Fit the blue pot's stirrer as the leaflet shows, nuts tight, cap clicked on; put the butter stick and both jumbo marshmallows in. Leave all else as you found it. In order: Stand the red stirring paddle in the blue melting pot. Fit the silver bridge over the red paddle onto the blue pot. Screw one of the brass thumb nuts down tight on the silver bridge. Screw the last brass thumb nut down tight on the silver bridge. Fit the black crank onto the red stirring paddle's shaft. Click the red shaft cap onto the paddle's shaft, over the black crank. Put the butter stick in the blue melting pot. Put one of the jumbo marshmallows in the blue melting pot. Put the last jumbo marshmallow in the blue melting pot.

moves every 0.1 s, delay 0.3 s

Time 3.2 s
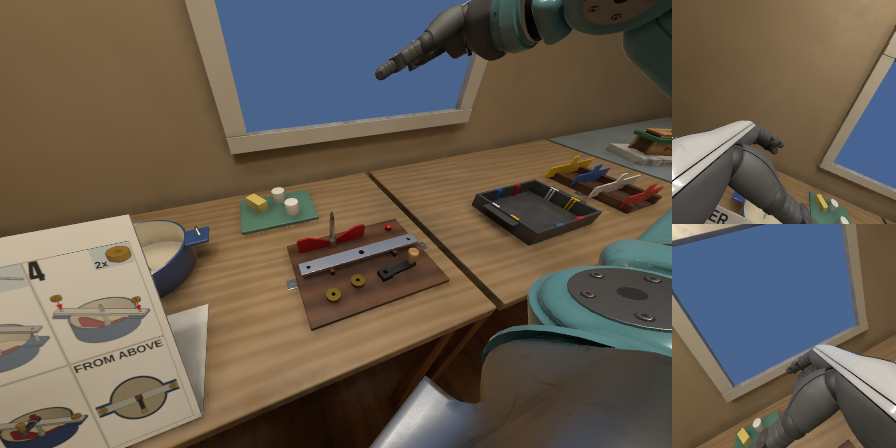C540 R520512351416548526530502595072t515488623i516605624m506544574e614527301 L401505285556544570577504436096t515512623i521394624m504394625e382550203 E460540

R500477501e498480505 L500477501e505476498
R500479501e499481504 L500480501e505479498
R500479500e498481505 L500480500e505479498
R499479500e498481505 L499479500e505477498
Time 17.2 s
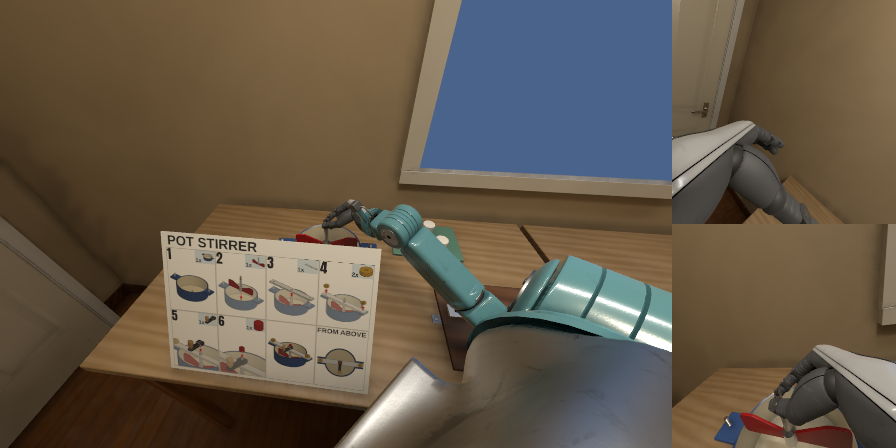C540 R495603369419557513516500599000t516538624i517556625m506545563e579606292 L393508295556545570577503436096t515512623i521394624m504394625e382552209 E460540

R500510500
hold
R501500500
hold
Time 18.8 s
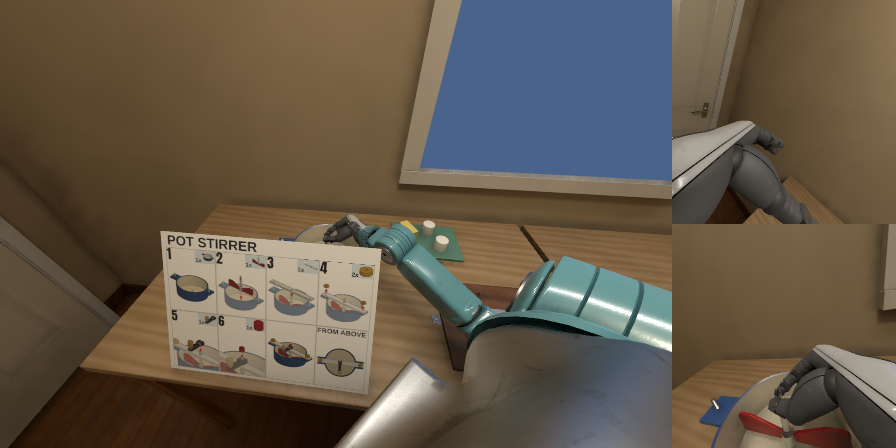C540 R496614369420558514516499599000t517538624i517556625m506545563e578608287 L393508295556545570577503436096t515512623i521394624m504394625e382552209 E460540

R500506499
R500504500
hold
hold
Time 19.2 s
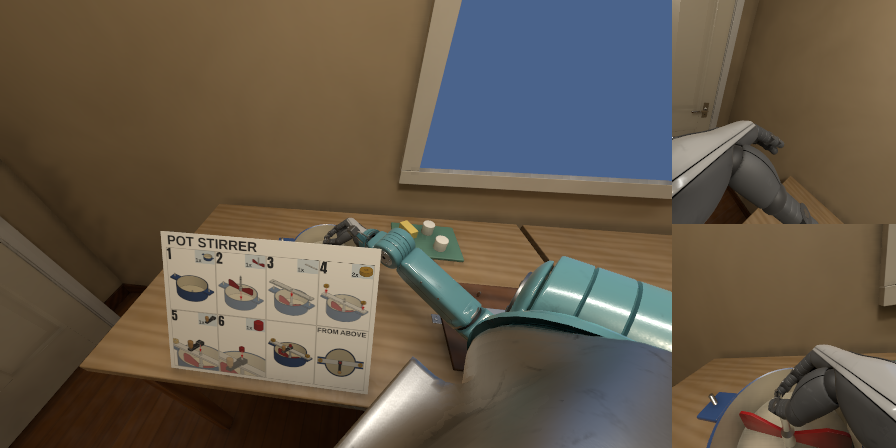C540 R495617369420558514516499599000t516537624i517555625m506545563e578609286 L393508295556545570577503436096t515512623i521394624m504394625e382552209 E460540

Rt501507498i501494498
Rt500502500i500498500
Rt499500500i500501500
Rt499499500i500501500
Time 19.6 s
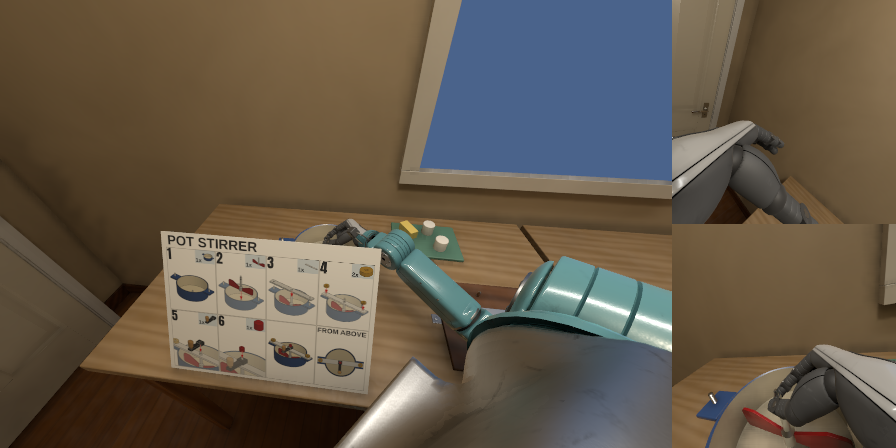C540 R495617369420558514516499599000t517536624i517555625m506545563e578609286 L393508295556545570577503436096t515512623i521394624m504394625e382552209 E460540

Rt500498499i500502499
Rt500498500i500502500
R500500500t500498500i500502500
hold
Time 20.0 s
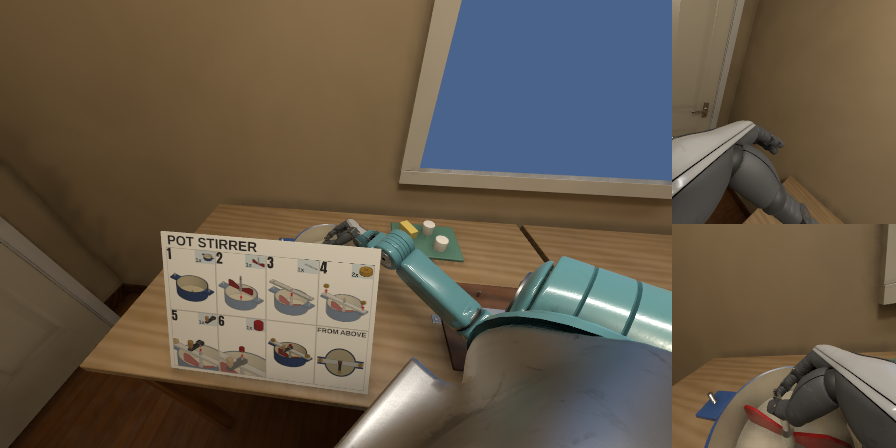C540 R496617369420558514516499599001t517534624i517556625m506545563e578609286 L393508295556545570577503436096t515512623i521394624m504394625e382552209 E460540

R501499500t500497500i500503500
R506493499t499497500i499505500m500499505
R512487498m500499504
R520484499t499499500i499504500m500499508
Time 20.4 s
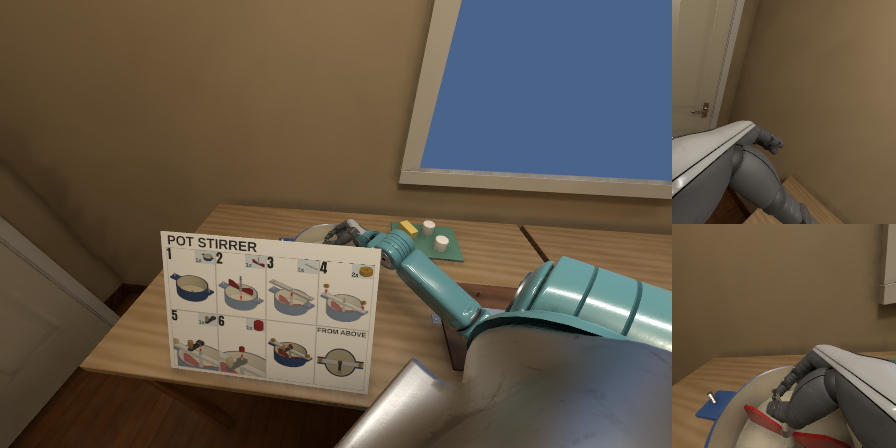C540 R496617369420558514516499599004t517532624i517559625m506545563e578609286 L393508295556545570577503436096t515512623i521394624m504394625e382552209 E460540

R528484503t499497500i499504500m500500505
R537489510500499499500t499491500i499509500
R544495517t499489500i499511500m500500502
R548499521499500498500m500500502
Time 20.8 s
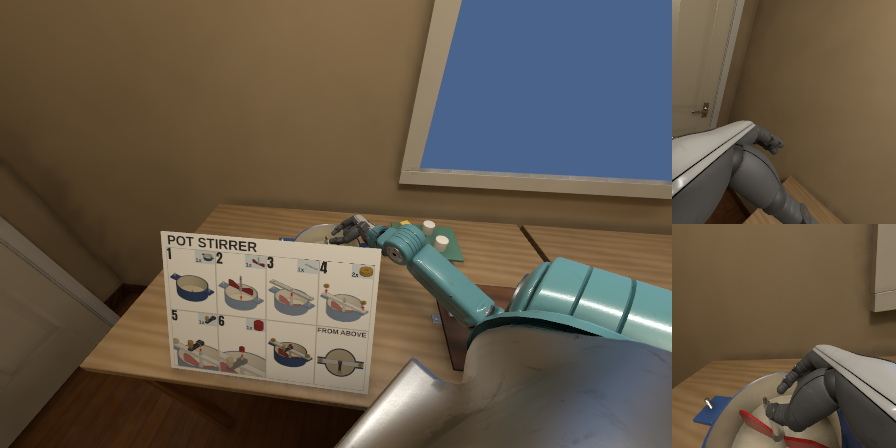C540 R504611369420558514516499599009t516530624i516564625m507543570e586605286 L393508295556545570577503436096t515512623i521394624m504394625e382552209 E460540

R550500521499500498500t500495500m500500502
R552500518m500500502e532464501
R553500513500500499500
R554499507500500498500
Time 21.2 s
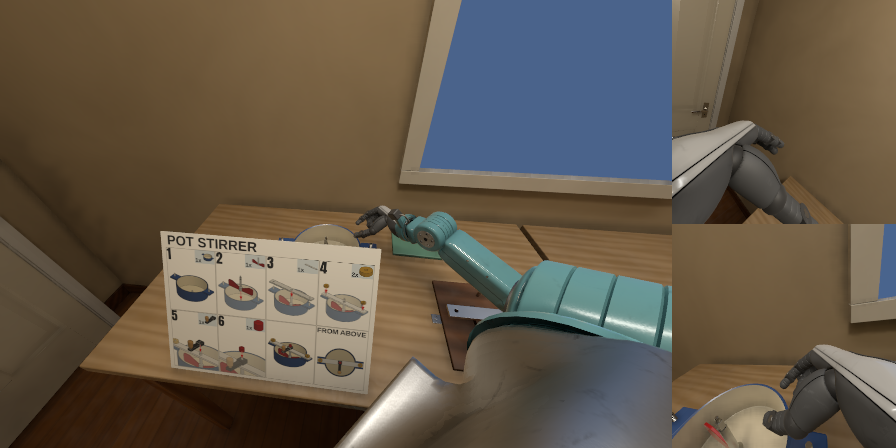C540 R523610377421560512515499599025t515519624i515575625m507544573e600593288 L393508295556545570577503436096t515512623i521394624m504394625e382552209 E460540

R554500502
R554500497500500498500
R554500492499500498500
R553500487499499498500
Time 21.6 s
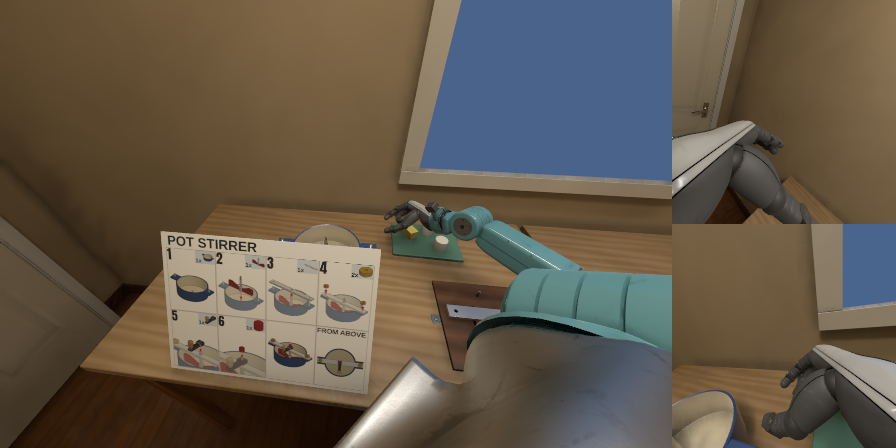C540 R546610380422562512515499599026t515518624i515575625m507543574e611579285 L393509295556545570577503436096t515512623i521394624m504394625e382552209 E460540

R552500483
R550500480500499498500
R549501477
R548502475499500498500
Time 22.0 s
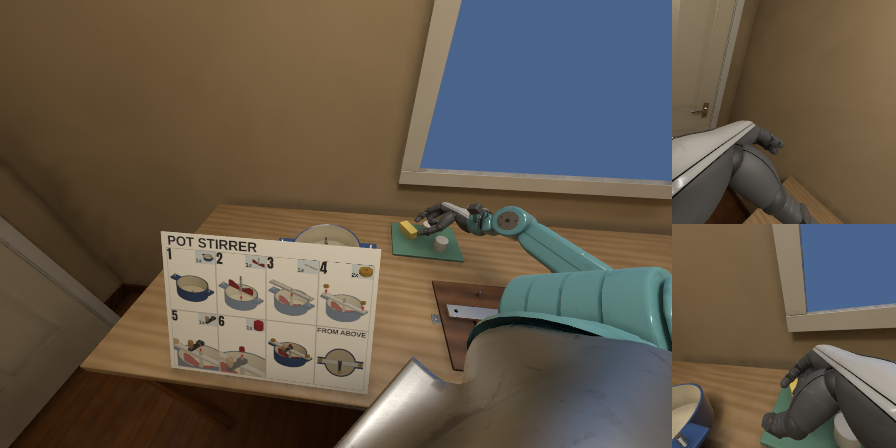C540 R568610375424564511514499599026t515518624i515575625m507543574e613578274 L393509295556545570577503436096t515512623i521394624m504394625e382552209 E460540

R547503472499500498500
R544504469
R541506465500499498500
R537508461
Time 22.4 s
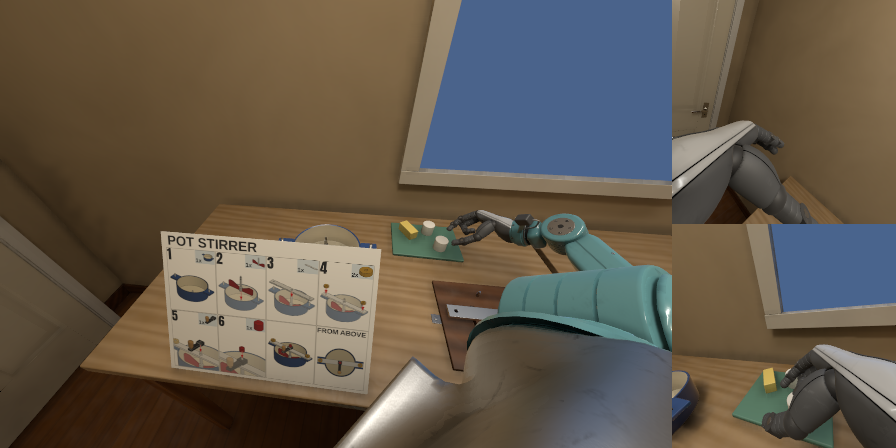C540 R588611365426566511514499599026t515518624i515575625m507543574e613580264 L393509295556545570577503436096t515512623i521394624m504394625e382552209 E460540

R534509458499499498500
R528511455e491506474
R523512453499499498500e489506472
R520513452
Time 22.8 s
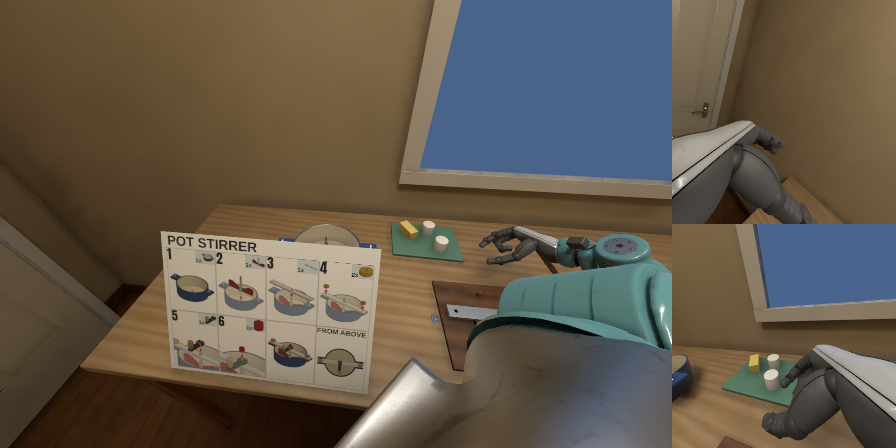C540 R604614349427568510513499599026t515518624i515575625m507543574e611581254 L393509295556545570577503436096t515512623i521394624m504394625e382552209 E460540

R518514452
R511520458499500499500
R503524468499500498500
R494523483
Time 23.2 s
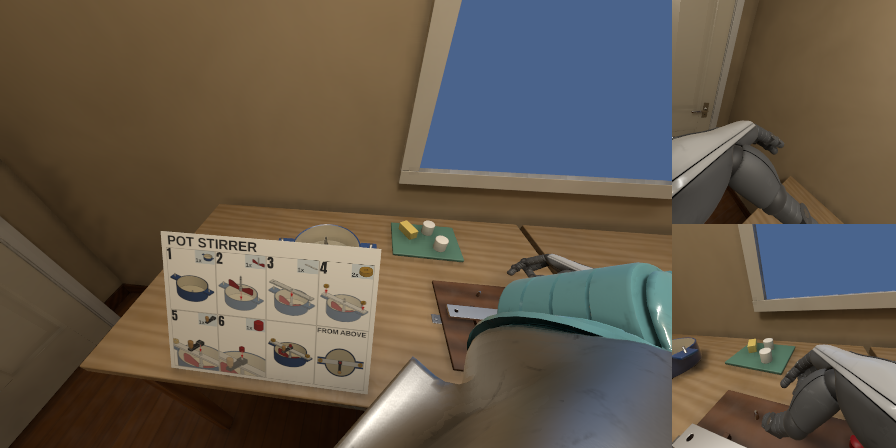C540 R613619329428569509512499599026t515518624i515575625m507543574e606583242 L393509295556545570577503436096t515512623i521394624m504394625e382552209 E460540

R491517494500499499500
R494509500
hold
hold
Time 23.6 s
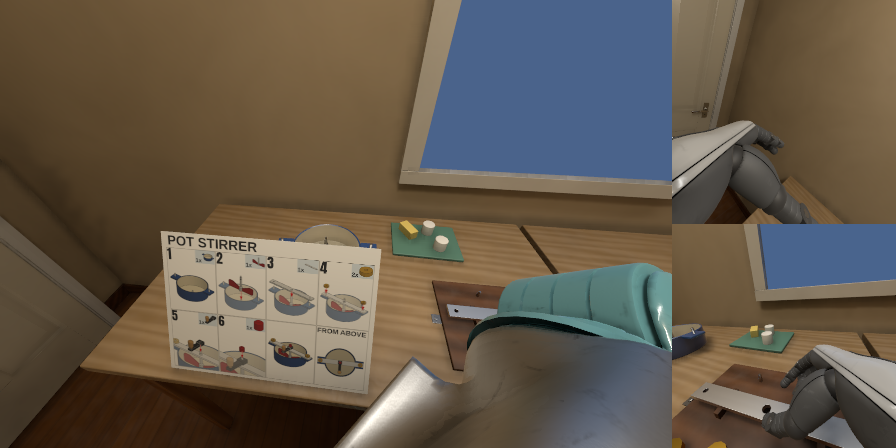C540 R612628320430570509512500599026t515518624i515575625m507543574e601586237 L393509295556545570577503436096t515512623i521394624m504394625e382552209 E460540

R499501500
R496505500
R493509500t500503500i500498500
R492511500t500505500i500496500
R492511500t500505500
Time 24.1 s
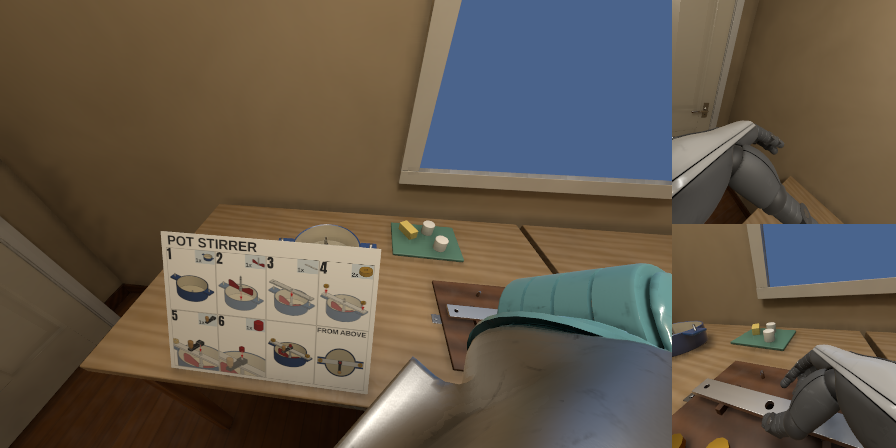C540 R612629320430571509512500599026t515518624i515575625m507543574e601586236 L393509295556545570577503436096t515512623i521394624m504394625e382552209 E460540

R495508500t500504500i501496500
Rt500504500i501496500
Ri500496500
R500500500t500499500
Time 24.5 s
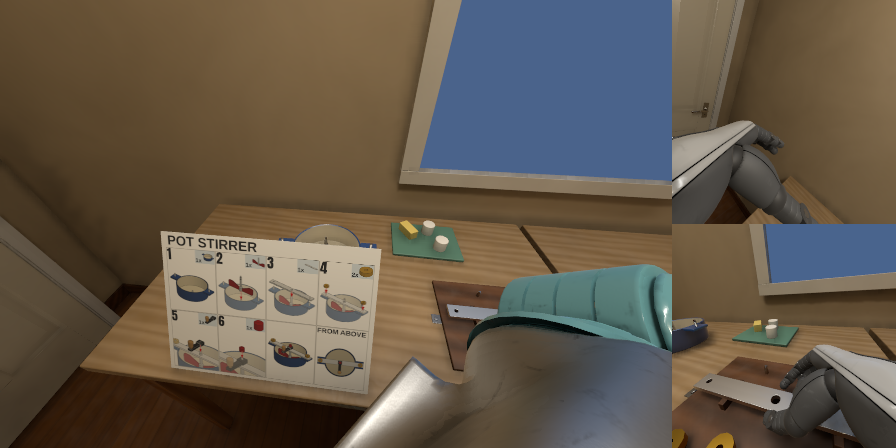C540 R608633320430571509512500599020t515523624i515572625m507543574e599589236 L393509295556545570577503436096t515512623i521394624m504394625e382552209 E460540

Rt500501500i500501500
Rt500507499i501495499m500500499
Rt501513497i502489497m500500497
R499496501t501516496i502486496
R496489502t501514496m500500497
R487482506t501514496i501486496m500500497
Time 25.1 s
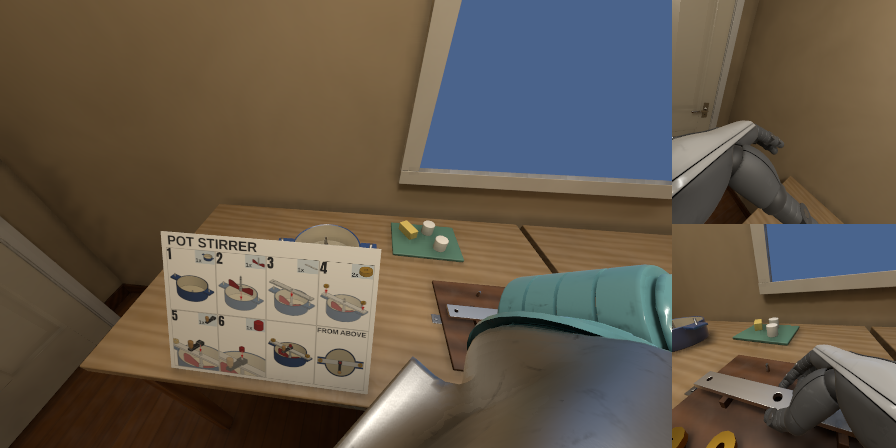C540 R608634320430571509512500599016t515525624i516569625m507543573e599589236 L393509295556545570577503436096t515512623i521394624m504394625e382552209 E460540

R473480511m500500497
R462480516m500500497
R456479519i502486497m500500497
R453478520
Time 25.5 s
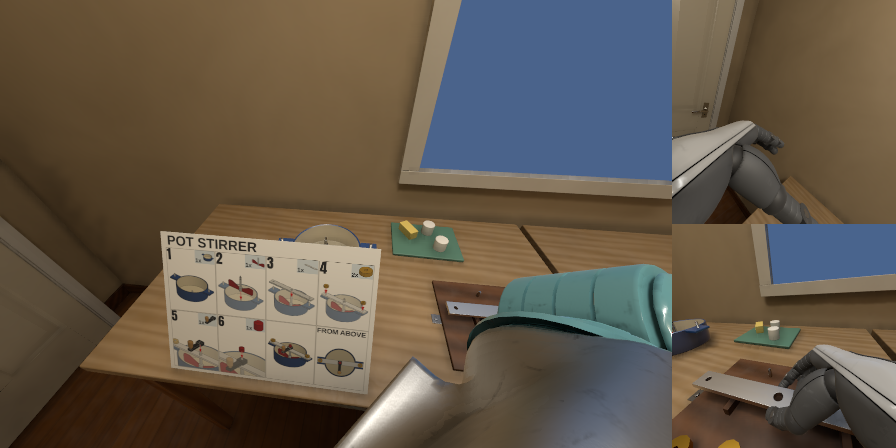C540 R604629322430571509512500599014t515527624i515568625m507544569e598587234 L393509295556545570577503436096t515512623i521394624m504394625e382552209 E460540

R452478520500499500500t502514497m500500497
R452479520
R452480520
R452481521m500501498
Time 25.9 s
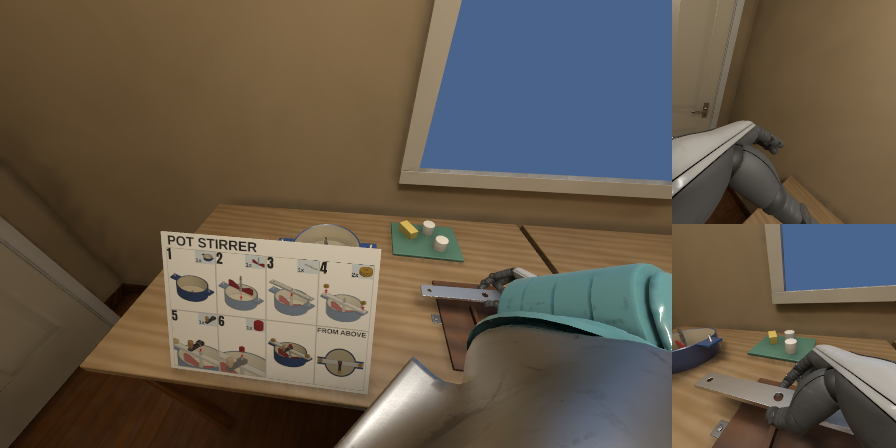C540 R586620329430571508512500599014t515527624i515568625m507544566e598587233 L393509295556545570577503436096t515512623i521394624m504394625e382552209 E460540

R452482521
R451484521
R451486521500500501500
R450488522
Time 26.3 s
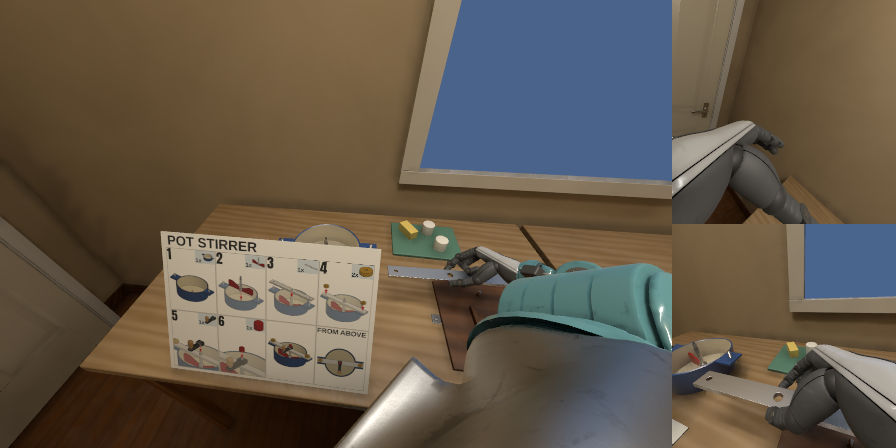C540 R566612338430571507511500599014t515527624i515568625m507544563e601588240 L393509295556545570577503436096t515512623i521394624m504394625e382552209 E460540

R450490522
R450492522
R450494521
R450496521501499500500
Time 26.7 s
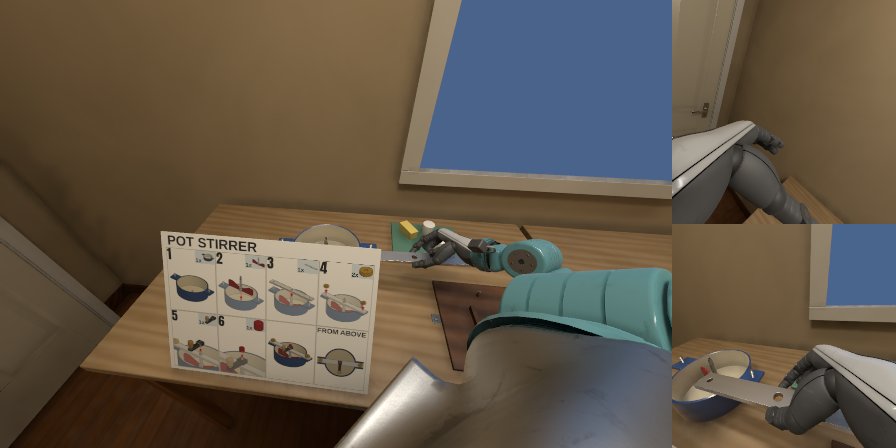C540 R545607347430571507511500599015t515527624i515568625m507545563e601594256 L393509295556545570577503436096t515512623i521394624m504394625e382552209 E460540

R449498522
R449499522
R450499522
R452500521
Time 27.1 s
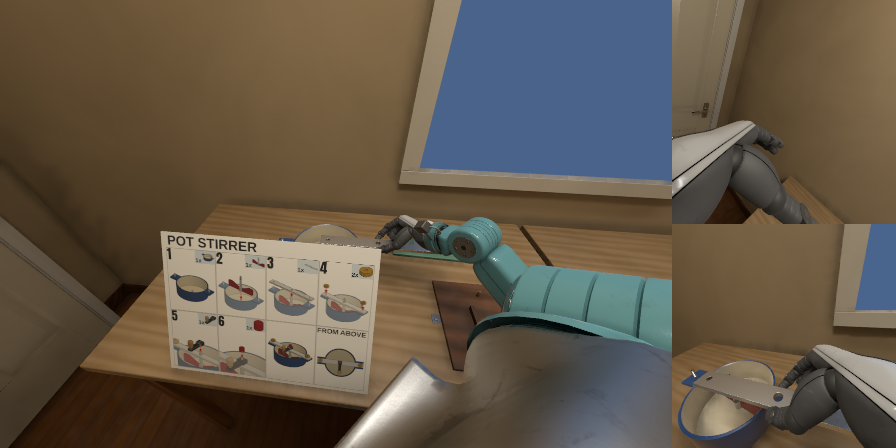C540 R524605356430571507510500600015t515527624i515568625m507545563e593602276 L393509295556545570577503436096t515512623i521394624m504394625e382552209 E460540

R454502520
R464506515
R479512508
R492512502
